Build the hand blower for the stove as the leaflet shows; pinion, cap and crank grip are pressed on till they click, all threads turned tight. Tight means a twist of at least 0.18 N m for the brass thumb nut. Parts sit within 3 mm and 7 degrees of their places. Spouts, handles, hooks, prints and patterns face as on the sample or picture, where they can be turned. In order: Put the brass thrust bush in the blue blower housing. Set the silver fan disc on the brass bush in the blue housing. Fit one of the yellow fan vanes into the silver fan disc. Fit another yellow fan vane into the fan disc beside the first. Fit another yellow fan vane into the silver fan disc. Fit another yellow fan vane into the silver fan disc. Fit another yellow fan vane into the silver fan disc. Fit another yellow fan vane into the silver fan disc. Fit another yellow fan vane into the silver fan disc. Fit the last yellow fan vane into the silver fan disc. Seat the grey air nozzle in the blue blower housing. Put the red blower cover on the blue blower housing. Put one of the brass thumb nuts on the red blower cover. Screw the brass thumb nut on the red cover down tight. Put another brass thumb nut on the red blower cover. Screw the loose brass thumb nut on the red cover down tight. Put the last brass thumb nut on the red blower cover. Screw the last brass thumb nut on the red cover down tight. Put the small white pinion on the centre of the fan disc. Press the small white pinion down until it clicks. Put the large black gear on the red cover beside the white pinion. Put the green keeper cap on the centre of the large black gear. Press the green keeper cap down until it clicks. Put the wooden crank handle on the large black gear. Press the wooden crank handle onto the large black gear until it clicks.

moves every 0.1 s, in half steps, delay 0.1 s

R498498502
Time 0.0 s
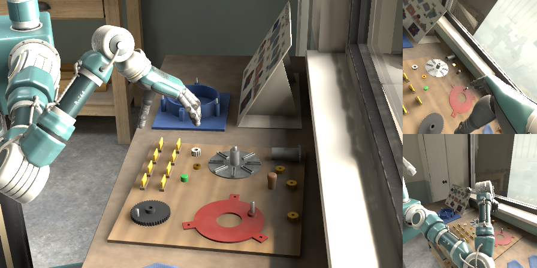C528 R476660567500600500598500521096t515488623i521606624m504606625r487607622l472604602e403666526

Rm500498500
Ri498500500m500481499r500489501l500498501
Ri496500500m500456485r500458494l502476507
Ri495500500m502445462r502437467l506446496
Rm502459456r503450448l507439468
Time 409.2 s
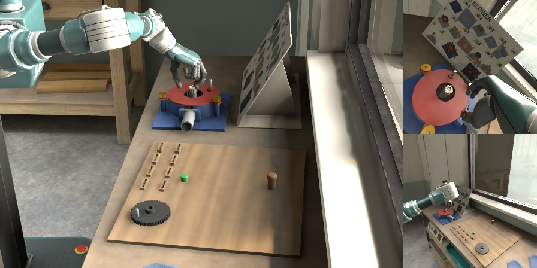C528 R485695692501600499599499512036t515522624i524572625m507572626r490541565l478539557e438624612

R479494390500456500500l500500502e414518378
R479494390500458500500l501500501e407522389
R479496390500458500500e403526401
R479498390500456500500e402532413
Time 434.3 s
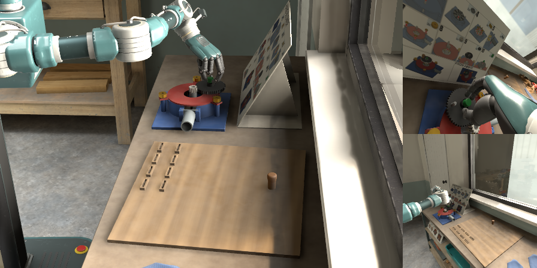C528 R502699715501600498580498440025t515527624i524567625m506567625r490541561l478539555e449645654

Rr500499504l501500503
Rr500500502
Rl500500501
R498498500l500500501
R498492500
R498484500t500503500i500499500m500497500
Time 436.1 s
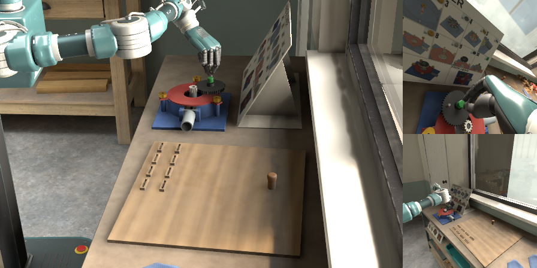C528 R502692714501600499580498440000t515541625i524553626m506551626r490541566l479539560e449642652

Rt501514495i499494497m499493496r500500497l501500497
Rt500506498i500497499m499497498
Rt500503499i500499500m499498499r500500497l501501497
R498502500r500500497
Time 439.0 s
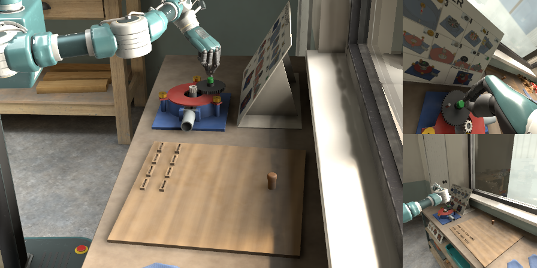C528 R502693714501600499580499440000t516543624i524552626m506550625r490542558l478541553e449642652

hold
Ri500498500l501499502
Rr500500501
R498498500
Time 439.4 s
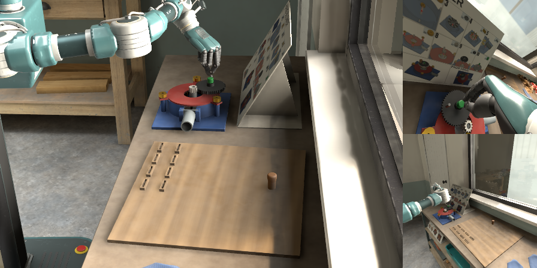C528 R502693714501600499580499440000t516543624i524552625m506550625r490542559l479540554e449642652

R501498492500498500500t500497500i500503500m500504500r500500502l500500501
R505496480t499487501i502513501m501514501r500498503l500499502
R511494461500498500500t499480500i501518500m500521500r500498504l501498503
R516492441500496500500t500482500i500516499m500517500r500499505l501498503
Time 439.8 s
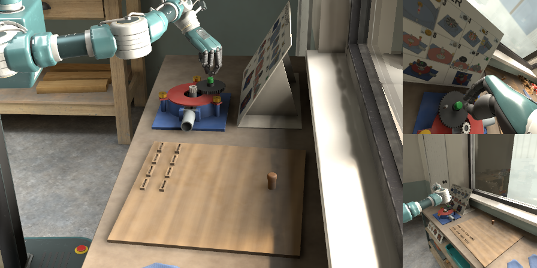C528 R503692711501600499580499441009t515535624i525559626m506559625r490541562l479539556e449642650

R522492419500494500500i499509499r500500502l500500502
R527492406500494498500t500496500i499504500r500500502
R529492398500494498500l500501501e488492413
R529492396500494500500e482490413
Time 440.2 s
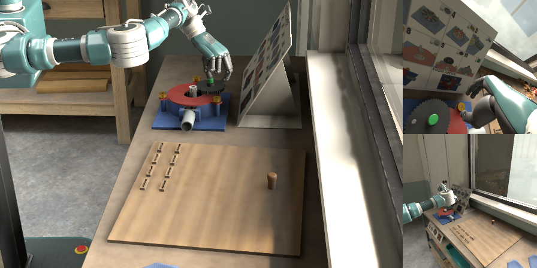C528 R508691694502600499583498444036t515521624i524572625m506572625r490540566l479539558e449642636

R529494394500494500500l500500501
R529498394500494500500
R529500396500492500500
R529502396500492500500e473502432
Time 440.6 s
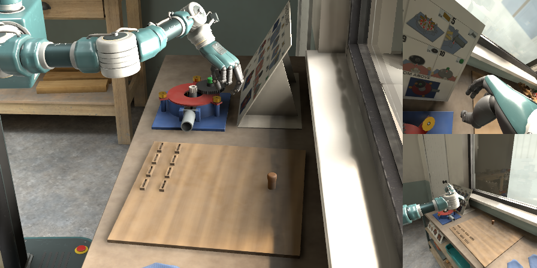C528 R514690672501600499585499448036t515521624i524572625m506572625r490540566l479539559e445641618

R529506396500494498500
R529508396500494498500
R529512396500494500500
R529514396500494500500
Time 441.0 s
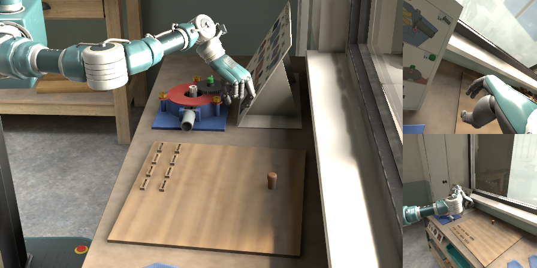C528 R520692650501600500588499452036t515521624i524572625m506572625r490540566l479539560e438642605

R529518396498494498500e471512456
R529520398498494498500e473510462
R529520398500494498500e480512471
R529522398500494500500
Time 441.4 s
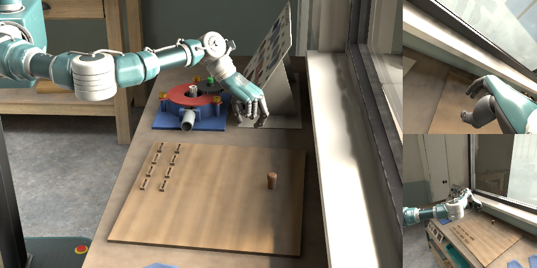C528 R527696628501600499590499456036t515521624i524572625m506572625r490540566l479539560e433645596

R529524398500494500500
R527524398500494498500
R527524404500494498500
R524524409498494498500
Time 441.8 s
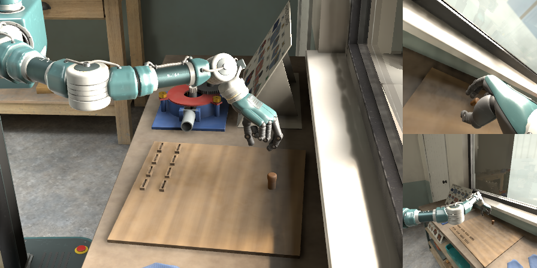C528 R533701607501600500592499460036t515521624i524572625m506572625r490540566l479539560e430648591

R521522427
R514522445500496498500
R508516466
R503512482
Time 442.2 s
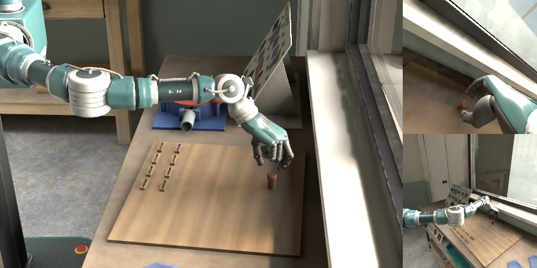C528 R537706592501600500593499464036t515521624i524572625m506572625r490540566l479539560e430652592

R500504496498500500500
Re506496506
hold
hold
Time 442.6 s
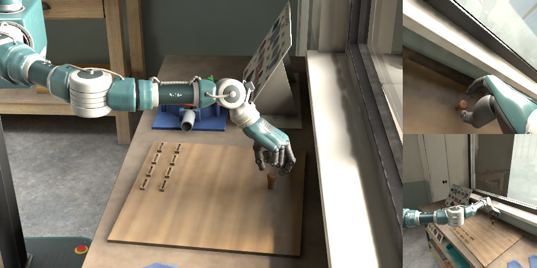C528 R537707591501600499593499464036t515521624i524572625m506572625r490540566l479539560e431653592

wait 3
R496498504
hold
R496496504
hold
hold
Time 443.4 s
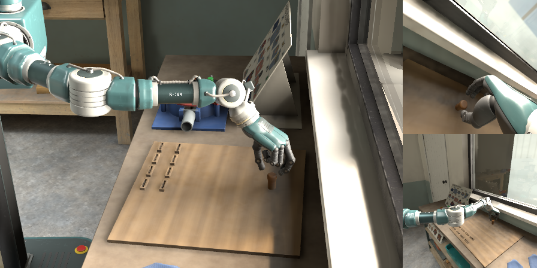C528 R537707591501600499593498464036t515521624i524572625m506572625r490540566l479539560e430653592

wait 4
R498506502
R498514502
R498524502500500502500
R498526504t500503500i500497500m500498500
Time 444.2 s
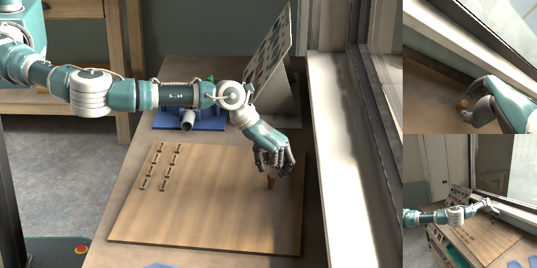C528 R537709591501600499593499464036t515521624i524572625m506572625r490540566l479539560e431653592

R498522504t500505500i500495500m500496500
R498512502i500495500m500496500
Rt500504500i500495500m500496500
R496500502t500504500i500495500m500496500
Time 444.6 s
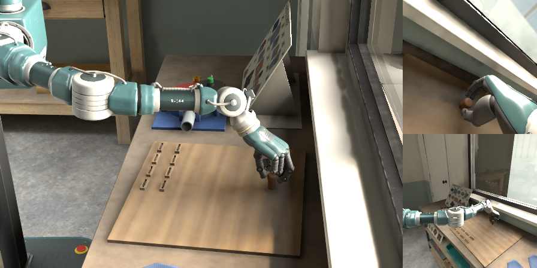C528 R538713591500600499593499464027t515526624i524567625m506568625r490540566l479539560e431655593

Rt500504500i500495500m500496500
Rt500504500i500495500m500496500
Rt500501500m500496500
Rt500499500i500500499m500495500
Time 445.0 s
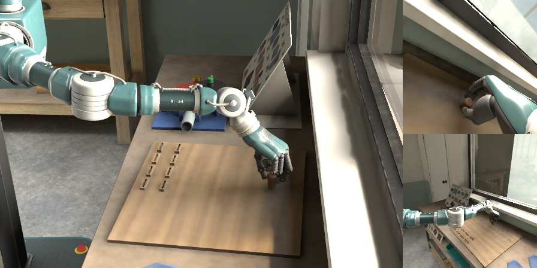C528 R537713591500600499593499464019t515529625i524562626m506564625r490540566l479539560e431655593

Rt500505499i499497499m500499499r500500499
Rt501512497i499495499m500498499r500500497l500501498
Ri499495499l501500497
Ri499494498m500497498r500500497l501501497
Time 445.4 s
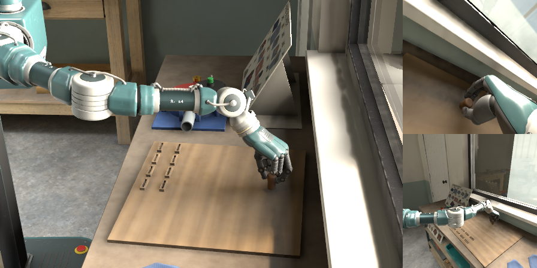C528 R537713591500600499593499464018t515530624i524562626m506563625r490540564l478539558e431655593

Ri499493498m500495498r500500497l501501497
Rt501510497r500500497
Rt501511497r500500497l500500498
R498496504r500500497l500500498
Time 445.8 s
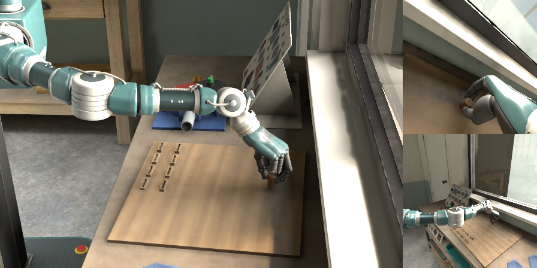C528 R537713591500600499593499464017t515530624i524561626m506563625r491540561l479540555e431655593

R498492504l500500498
R495486508t501512497i499493498r499501498l500501498
R493478522l500501498
R487472537r500501499
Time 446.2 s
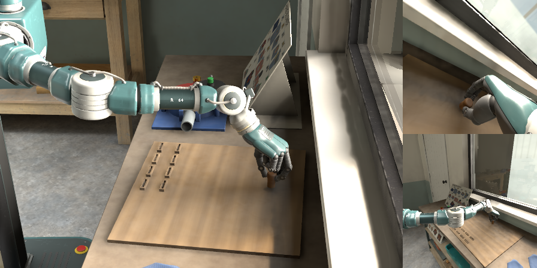C528 R537712592500600499593499463017t515530624i524561626m506563625r490540558l479541552e431655593

R482468561t502513497m499494498r500501499l500501499
R477466579i499492498e498478496
R473466594r500501499
R471470604t502514496i498492497r500501499
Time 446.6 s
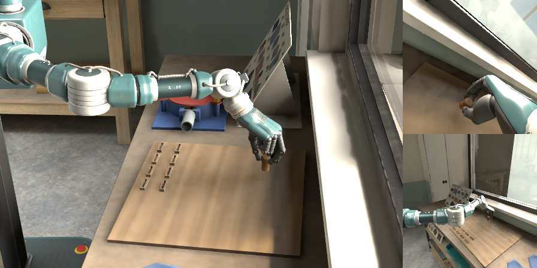C528 R534705604501600499593499463017t515530624i524561626m506563625r490541557l478542551e430651591

R470472610i498492497
R470472610r499501499
R468470610e520482525
R468472610e524480532
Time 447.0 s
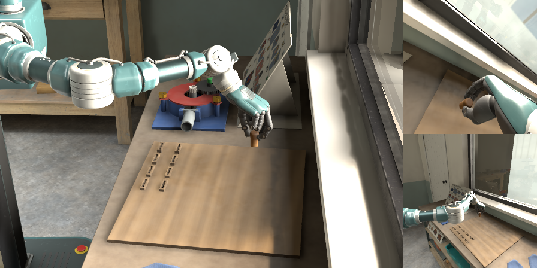C528 R528700626501600499593499463016t515530624i524561626m506562625r490542556l478542551e431648593

R468472610e527482538
R470476610e527486542
R470476610e529484548
R468478610
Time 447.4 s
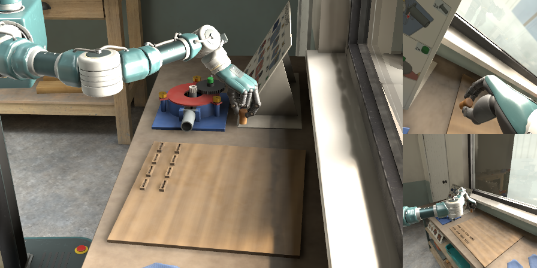C528 R523695649501600499593499463016t515530624i524561626m506562625r490542556l478542551e436644600

R468478610
R468482612
R470484612
R470486612e527490572
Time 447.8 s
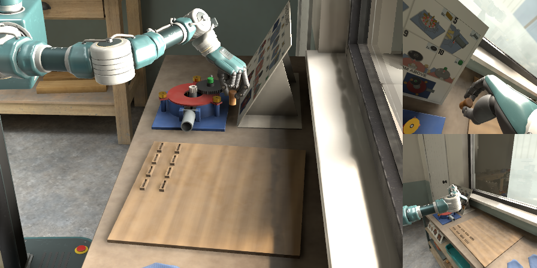C528 R517691671501600499593499463016t515530624i524561626m506562625r490542556l478542551e442642611

R470488612e525486578
R468488612
R468490612
R468490610
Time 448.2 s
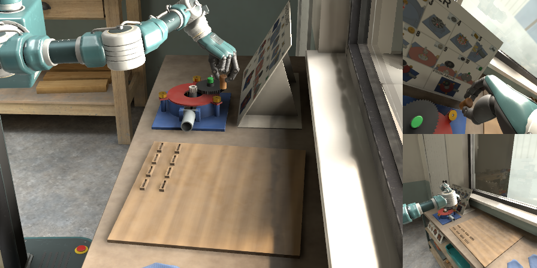C528 R511688694501600499593499463016t515530624i524561626m506562625r490542556l478542551e447640627

R470494608e510498591
R471498602e504498586
R476504587e501502576
R479508567e498504558
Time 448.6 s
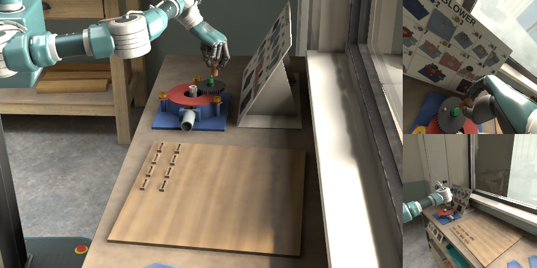C528 R505688715501600499593499463016t515530624i524561626m506562625r490542556l478542551e449639645

R487510541500500498500
R492510524
hold
R498502502
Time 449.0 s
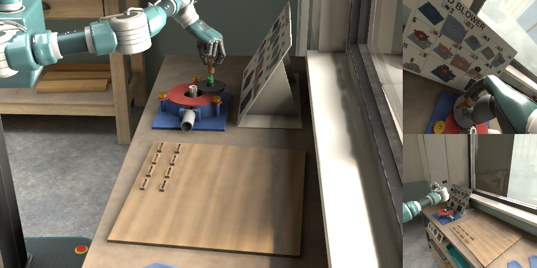C528 R503690723502600499593498463016t515530624i524561626m506562625r490542556l478542551e449640654

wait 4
R498500500
R498500498
hold
hold
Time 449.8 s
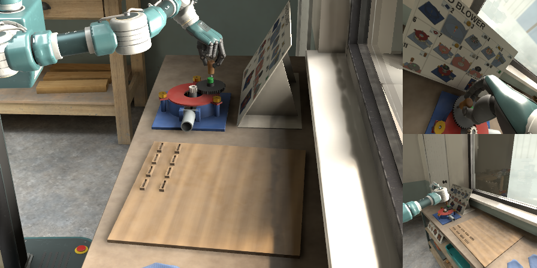C528 R503690723502600500593498463016t515530624i524561626m506562625r490542556l478542551e449640654

hold
hold
Rt501514496i498491497m501495498r500501500
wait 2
R498502502
R498504504502500500500
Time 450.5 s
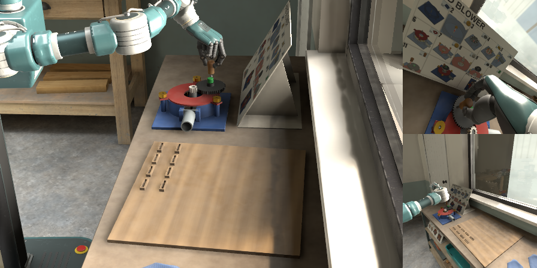C528 R503690723502600500593498463017t515530624i524561626m507563625r490543556l478542551e449640654

R498506504
R498506502
R498508500
R498508500
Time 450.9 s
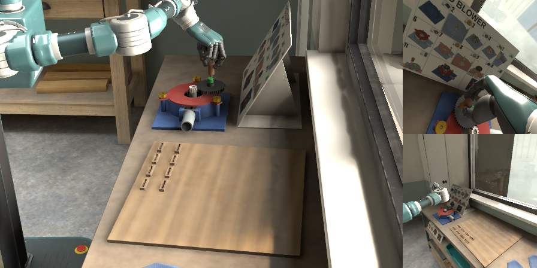C528 R503691723502600500593498463017t514530624i524561626m507563625r490543556l478542551e449641654

R498508500
R498506500
R498504500
hold
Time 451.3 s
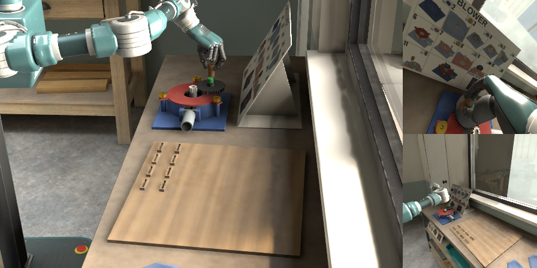C528 R503693723502600500593498463017t514530624i524561626m507563625r490543556l478542551e449642654

hold
Rt503514496
hold
hold
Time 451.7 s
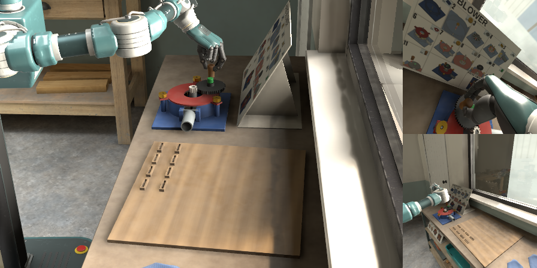C528 R503693723502600500593498463017t515530624i524561626m507563625r490543556l478542551e449642654

hold
hold
R498508502
R498514502
R498518502
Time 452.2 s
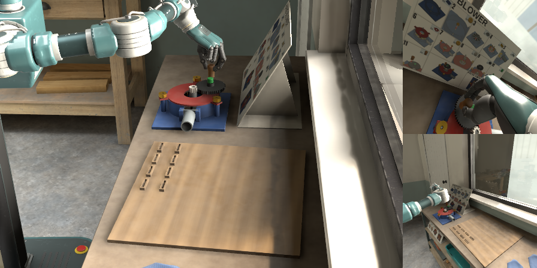C528 R503693723502600500593498463017t515530624i524561626m507563625r490543556l478542551e449642654

R498514500t501510497i499493497m499496498e502518502
Rt500504499i500498499m500499499e502518502
Rt500499500i500501500m500501500
R498500500t500499500i500502500m501502500
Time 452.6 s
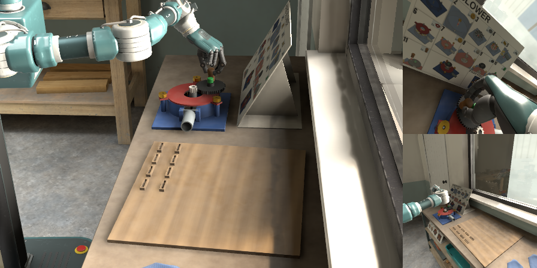C528 R503697723502600500593499463017t515530624i524561625m506563625r490543556l478542551e449645654

Rt500498500i500502500m500502500
Rt500498500i500502500m500502500
Rt500495500i500507500m500505500r500499501l500499501
Rt500497500r500500503l500500503
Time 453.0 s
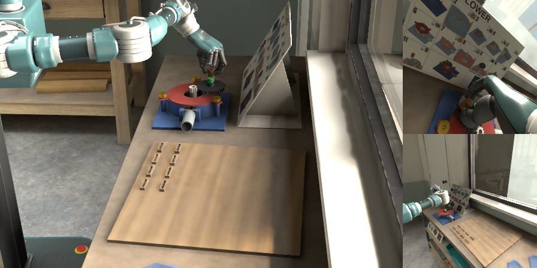C528 R503697723502600500593498463022t515527625i524564625m507565625r490543556l478542551e449646654

Ri500504500r500498506l500499504
Rr500499503l501498506
Rr500497504
Rr500498504l500500502
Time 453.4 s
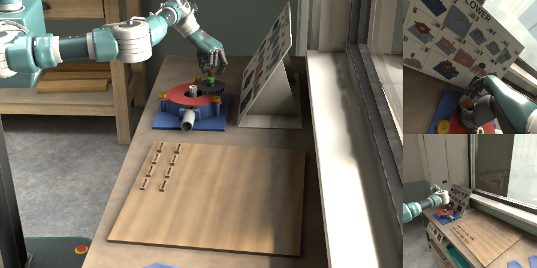C528 R503697723502600500593498463030t515524625i524569625m507570625r490541561l478541556e449646654

Rl500500502
hold
Rr500501501
R498498502r500501501l501499501
R498490502
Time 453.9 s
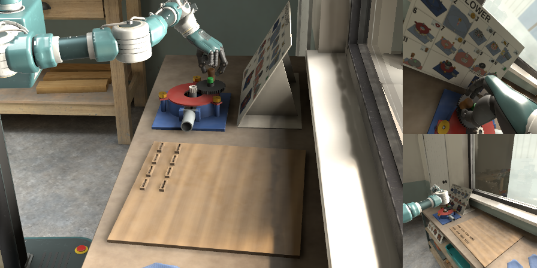C528 R503697723502600500593498463030t515524625i524569625m507570625r490540565l478540559e449646654

R498482502t500503500i500497500m499498500
R498470500t500506500i500495500m499496500
R496464500i500495500m500496500
R494468500498500502500t500505500i500495500m500496500
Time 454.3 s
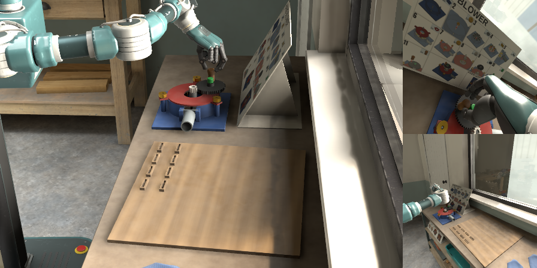C528 R503692723502600500593498463023t515528625i524566625m506567625r490540566l479539560e449644654

R494480502t500504500i500495500m500496500
R496490502t500505500i500495500m500496500
R496496502498500500500t500505500i500495500m500496500
Rt500505500i500494500m500496500
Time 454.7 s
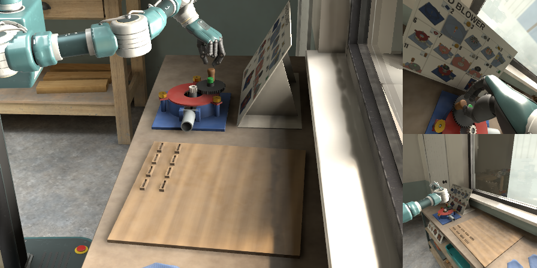C528 R503689723501600500593499463012t515534625i524560626m506562625r490540566l479539560e449642654

Rt500505500i500494500m500496500
Rt500505500i500494500m500496500
Rt500505500i500495500m500495500
Rt500504499m500495500
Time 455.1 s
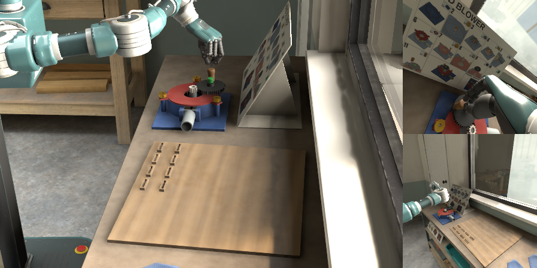C528 R503689723501600499593499463000t515540625i524553626m506557625r490540566l479539560e449642655

Rm500495500
Rt500502499i499498499m500500499
Rt501507498i498496498m500498499r500500499l500500499
Rt501514495i498493497m500496497r500500497l500500497
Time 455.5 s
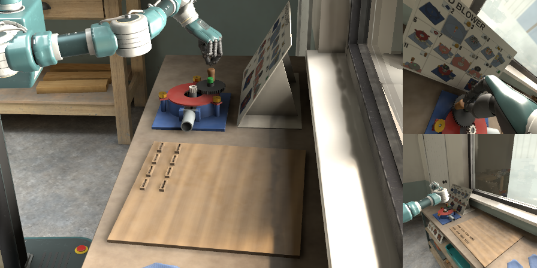C528 R503689723501600499593499463000t515542624i524551626m506553625r490540566l479539560e449642655

Rt501505499i499497499m500499500l501500497
Rt501503499i499498499r500500497
R498500500r500500497l501500497
R500508500r500501498
R500518500l500501499
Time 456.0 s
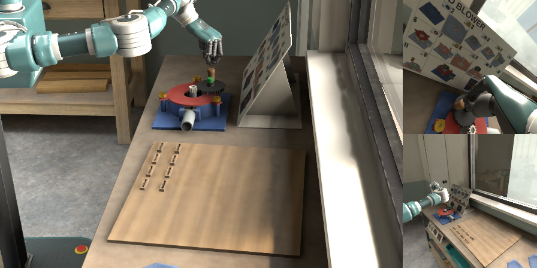C528 R503689723501600499593499463000t515543624i524551625m506553625r490540562l479539556e449642655

R498528500
R498532502502500500500l500501500
R498534502e500512498
R496540500e500514498
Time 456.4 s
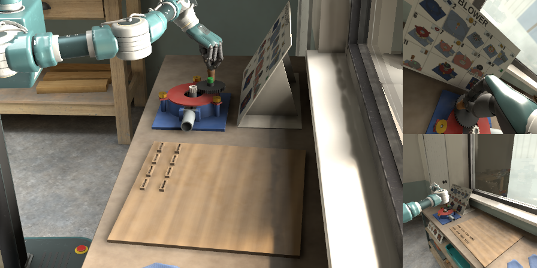C528 R503693723502600499593498463000t515543624i523551625m506553625r490541561l479540555e449644654

R496544500t501509497i499495499m500498499
R496546500498500504500t502516494i498492497m499495497r500501498l500500499
R496548500t502517494m499494497l500501498
Rr500501497
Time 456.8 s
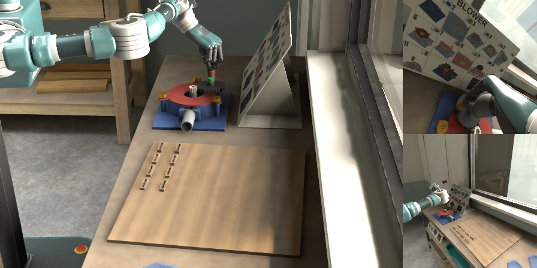C528 R503693724503600501593497463000t515543624i523549625m506552624r490541560l479540555e449644654

Rl500501498
R498548498t502516493r500501498l500501498
R498546498
R498536498
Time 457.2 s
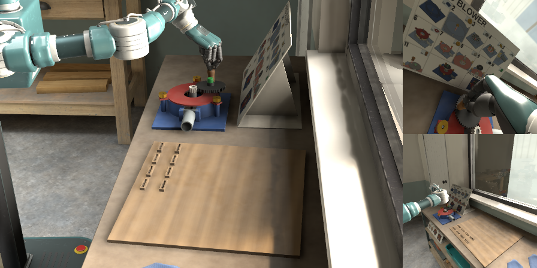C528 R503693724504600501593497463000t514544624i523550625m505551624r490542557l478542552e449644654

R498524498
R498504498
R496486498
R496476500r499501499
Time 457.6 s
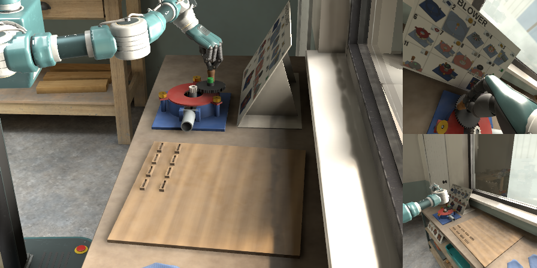C528 R503693723502600500593498463000t514545623i523549625m505551624r490543557l478542551e449644654

R494470500
R494480502
hold
hold
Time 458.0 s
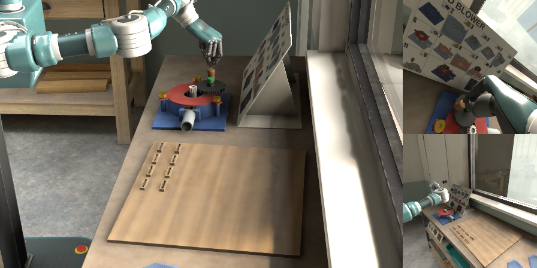C528 R503689723501600500593499463000t514545623i523550625m505551624r490543556l478542551e449642654

R500500500
hold
Rt502507498i499496499m501499500r500501498l500501498
Rt501502500i500499500m501502501r500500499l500500499
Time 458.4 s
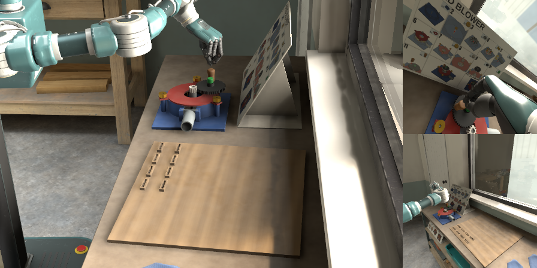C528 R503689723501600500593499463000t514545623i523550625m505551624r490543556l478542551e449642654

Rt501501499r500499502l501499501
Rm500501500r500498504l501498503
Rl501498503
Rr500499503l501499503
